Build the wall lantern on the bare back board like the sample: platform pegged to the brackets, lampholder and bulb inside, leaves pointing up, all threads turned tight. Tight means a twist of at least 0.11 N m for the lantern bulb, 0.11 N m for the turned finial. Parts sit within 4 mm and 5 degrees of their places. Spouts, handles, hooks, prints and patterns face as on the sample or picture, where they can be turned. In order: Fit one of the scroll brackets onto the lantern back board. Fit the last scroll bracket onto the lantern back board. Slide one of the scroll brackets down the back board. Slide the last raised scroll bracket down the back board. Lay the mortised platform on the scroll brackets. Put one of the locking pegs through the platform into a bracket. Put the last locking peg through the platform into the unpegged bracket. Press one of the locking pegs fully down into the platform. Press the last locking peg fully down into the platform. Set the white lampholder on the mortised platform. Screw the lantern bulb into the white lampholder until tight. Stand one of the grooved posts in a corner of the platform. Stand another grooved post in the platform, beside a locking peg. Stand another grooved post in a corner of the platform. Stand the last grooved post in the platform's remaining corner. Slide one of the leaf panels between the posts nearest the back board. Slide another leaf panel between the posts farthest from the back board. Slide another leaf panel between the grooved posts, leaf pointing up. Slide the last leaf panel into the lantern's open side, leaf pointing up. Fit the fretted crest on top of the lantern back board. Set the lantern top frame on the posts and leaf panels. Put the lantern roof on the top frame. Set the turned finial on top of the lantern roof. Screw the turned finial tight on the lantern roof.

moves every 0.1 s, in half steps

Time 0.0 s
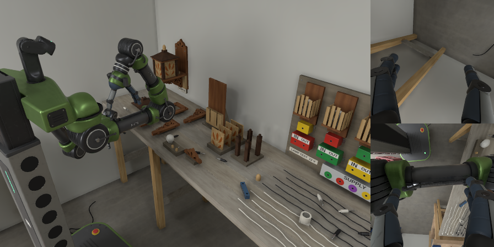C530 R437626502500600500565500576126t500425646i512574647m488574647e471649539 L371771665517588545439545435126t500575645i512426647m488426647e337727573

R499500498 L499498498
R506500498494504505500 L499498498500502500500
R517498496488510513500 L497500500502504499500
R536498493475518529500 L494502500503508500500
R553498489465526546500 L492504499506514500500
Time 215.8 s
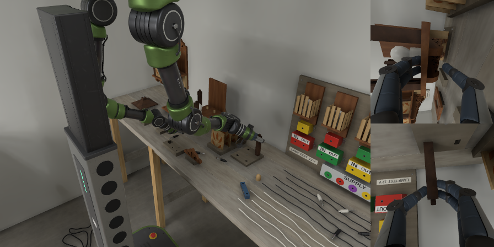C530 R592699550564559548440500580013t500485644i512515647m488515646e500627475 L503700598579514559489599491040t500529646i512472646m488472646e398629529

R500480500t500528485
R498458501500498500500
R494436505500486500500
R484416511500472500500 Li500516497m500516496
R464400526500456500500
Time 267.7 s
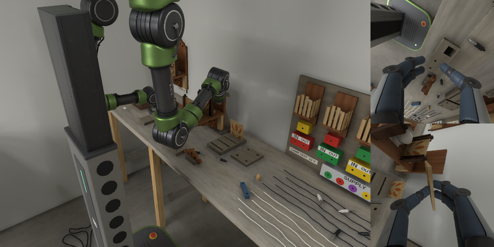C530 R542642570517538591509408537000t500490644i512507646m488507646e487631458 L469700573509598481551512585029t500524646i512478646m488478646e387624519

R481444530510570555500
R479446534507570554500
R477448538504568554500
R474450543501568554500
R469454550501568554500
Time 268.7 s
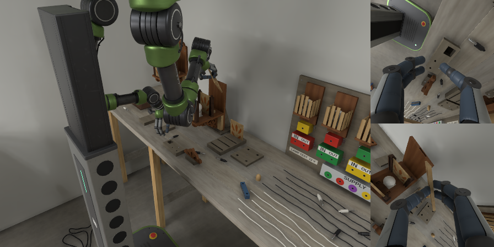C530 R531626589552566555582444490000t500490644i512507646m488507646e494625484 L469700573509598481551512585029t500524646i512478646m488478646e387624519

R442474583488570560500
R438478587488570560500
R435486587485570560500
R434494588483568560500
R434502586481568561500
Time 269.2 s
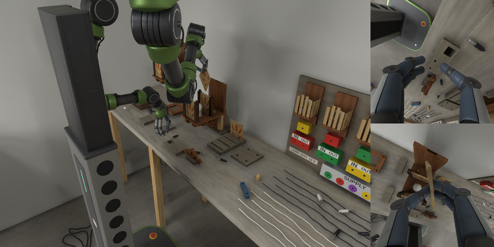C530 R519624606540588525585474454000t500490644i512507646m488507646e496612507 L469700573509598481551512585029t500524646i512478646m488478646e387624519

R434510583478566561500
R441518572477564559500
R450524559477562556500
R464530541479552547500
R480534523486540536500
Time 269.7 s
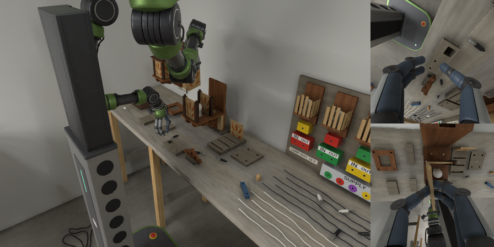C530 R509628619510599499566493425000t500490644i512507646m488507646e498597523 L469700573509598481551512585029t500524646i512478646m488478646e387624518

R491530511491524523500
R497520500
hold
R499502496
hold
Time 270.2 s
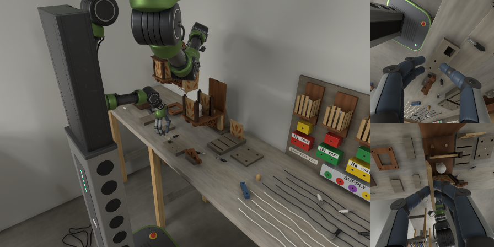C530 R508632619502600496560495420000t500490644i512507646m488507646e499594525 L469700573509598481551512585029t500524646i512478646m488478646e387624518

hold
R499498498496502495500
R500498500492502494500
R498500501488502492500
R498504501488500492500
R497512500
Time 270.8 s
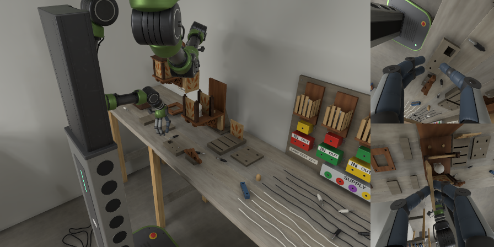C530 R508632620505600492559490420000t500490644i512507646m488507646e498591527 L469700573509598481551512585029t500524646i512478646m488478646e387624518

R499520498495500497500
R500524497
R499524496
R499516496
R499510496
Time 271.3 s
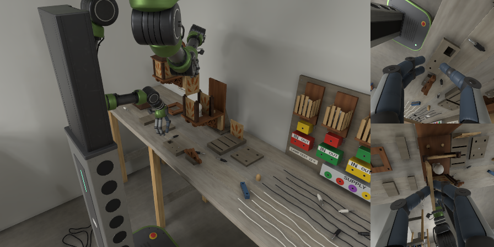C530 R508636620507599488559486420000t500490644i512507646m488507646e498591528 L469700573509598481551512585029t500524646i512478646m488478646e387624519

hold
hold
hold
hold
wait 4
R500520494
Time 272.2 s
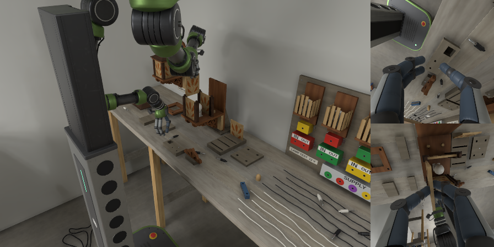C530 R508637620507599488559486420000t500490644i512507646m488507646e498591528 L469700573509598481551512585029t500524646i512478646m488478646e387624518

R500544494
R500574494
R499592496
R499604496
R499606496500500500500
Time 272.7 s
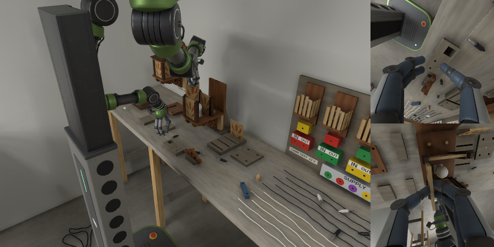C530 R508652620507599488559486420000t500490644i512507646m488507646e498592527 L469700573509598481551512585029t500524646i512478646m488478646e387624518

R499594496
R499576496
R499558496
R499542496
R500526494
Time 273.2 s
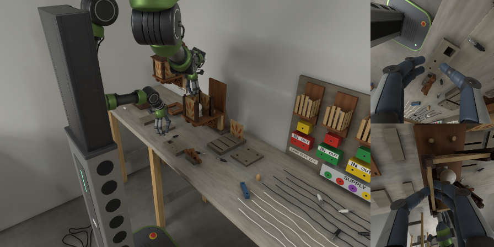C530 R508666620507599488559486420000t500490644i512507646m488507646e498589529 L469700573509598481551512585029t500524646i512478646m488478646e387624518

hold
hold
R500508494i500483491m500483491
hold
hold
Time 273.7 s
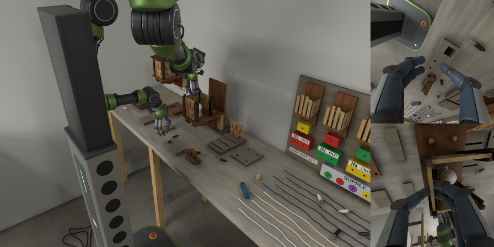C530 R508666620507599488559486420000t500490644i512507646m488507646e498588530 L469700573509598481551512585029t500524646i512478646m488478646e387624519

hold
hold
R500504494t500512495i500487494m500487494
R500500494t500504498i500495498m500495498
Rt500499500i500501500m500501500
R500500494t500498500i500502500m500502500
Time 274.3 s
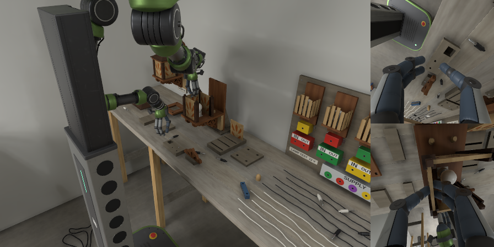C530 R508666620507599488559486420002t500489644i512508646m488508646e498589529 L469700573509598481551512585029t500524646i512478646m488478646e387624519

Rt500497500i500503500m500503500
Rt500496500i500504500m500504500
hold
Ri500505500m500505500
R499494496t500499501
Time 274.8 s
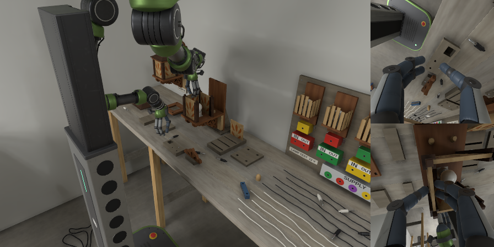C530 R508666619507599488559486420012t500484644i512513646m488513646e498589529 L469700573509598481551512585029t500524646i512478646m488478646e387624518

R499474496t500499501i500503500m500503500
R500450497499498498500
R502436496503494495500
R506434495505484488500
R521442490515470477500
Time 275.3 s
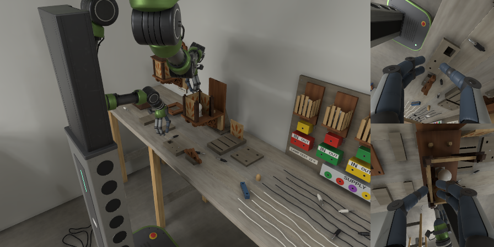C530 R508658620509599489561486422015t500483645i512515646m488515646e497593527 L469700573509598481551512585029t500524646i512478646m488478646e387624518

R539450487520454465500
R557462483525442455500
R570470480525436449500
R573480474525432447500
R572486470524432445500
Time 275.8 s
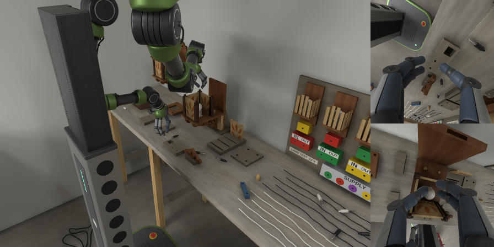C530 R520651617538591515581475448015t500483645i512515646m488515646e496604517 L469700573509598481551512585029t500524646i512478646m488478646e387624518

R567492464522430442500
R561494461519430442500
R556496458516430442500
R551498451514430443500
R545502448513430441500
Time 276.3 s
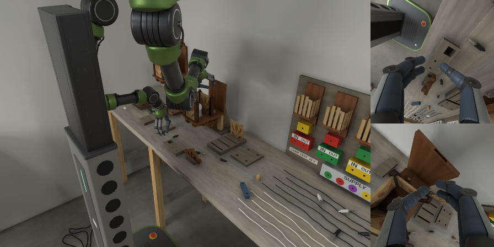C530 R531650612554572545584450479015t500483645i512515646m488515646e495617501 L469700573509598481551512585029t500524646i512478646m488478646e387624518

R540504445512430440500
R534506442509430440500
R529508441506428439500
R525510437503428439500
R521512435500428439500
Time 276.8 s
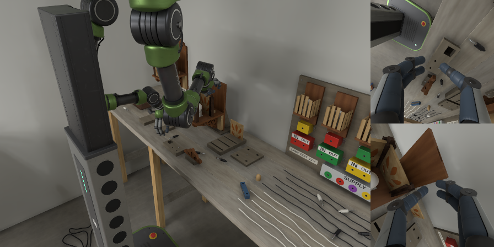C530 R539651601547545576557419513015t500483645i512515646m488515646e494626483 L469700573509598481551512585029t500524646i512478646m488478646e387624518

R515512432499430440500
R513514429498430439500
R509516427495430439500
R506518424493430440500
R503518424491430440500
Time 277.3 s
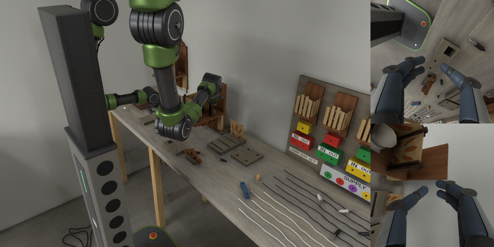C530 R541653589525534591516406530015t500483645i512515646m488515646e491630468 L469700573509598481551512585029t500524646i512478646m488478646e387624519

R502520422488430439500 L503498497
R499522419485430439500 L522490495
R496522419483430441500 L548478488
R494526416482430442500 L584464478503504500500
R492526414479430442500 L616452472504506502500
